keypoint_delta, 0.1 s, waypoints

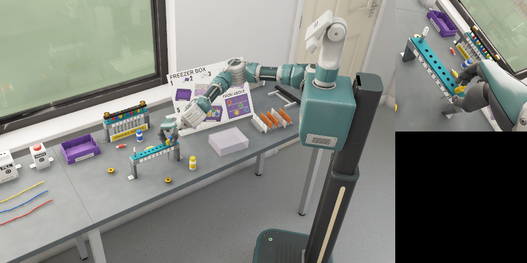R -116 1038 1294, -8 99 9, -83 -12 55, 25, tips 15 27 125, 24 67 126, 7 67 125, -10 40 66, -21 39 59. Base. Camera 1163, 0 61 80, 100 -1 0

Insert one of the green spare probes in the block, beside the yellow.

R500440500504501498496499502t500500500i500500500m500500500r500500499l501500501 B501500500
